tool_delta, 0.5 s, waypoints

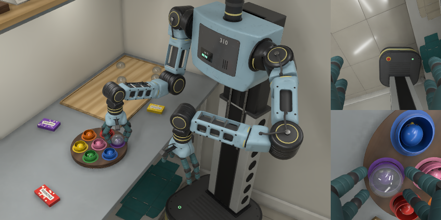R -179 997 1158, 0 100 0, -98 0 -21, 49, tips 19 -32 131, 19 33 131, -19 33 131, -19 -33 130. L 68 916 909, 0 100 0, -64 0 77, 112, tips 19 66 131, 19 -66 131, -19 -66 131, -19 66 131. Base. Camera 1051, 1 59 80, 100 -2 0

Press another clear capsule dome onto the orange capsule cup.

R471499472500500500501t500500500i500501500m500500500r500500500 L500500500 B500500500
